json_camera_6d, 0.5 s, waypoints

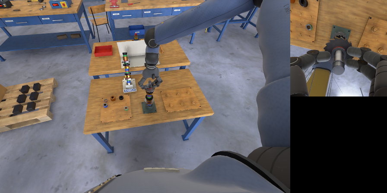R 33 -70 886, -2 61 79, 94 -26 23, 34, tips 0 -29 159, 15 28 160, -15 28 160. Base. Head -11 52. Camera 929, 0 -61 -79
{"arm": {"position": [0.033, -0.070, 0.886], "rotation": [-0.342, -0.750, 0.566, 0.939, -0.258, 0.226], "gripper": 0.034, "thumb": [0.000, -0.029, 0.159], "index": [0.015, 0.028, 0.160], "middle": [-0.015, 0.028, 0.160]}, "base": [0.000, 0.000, 0.000], "head": [-0.185, 0.913]}

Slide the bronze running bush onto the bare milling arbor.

{"arm": {"position": [0.006, -0.125, 0.912], "rotation": [-0.157, -0.787, 0.597, 0.987, -0.112, 0.111], "gripper": 0.056, "thumb": [0.000, -0.040, 0.165], "index": [0.015, 0.039, 0.167], "middle": [-0.015, 0.039, 0.167]}, "base": [0.000, 0.000, 0.000], "head": [-0.185, 0.914]}
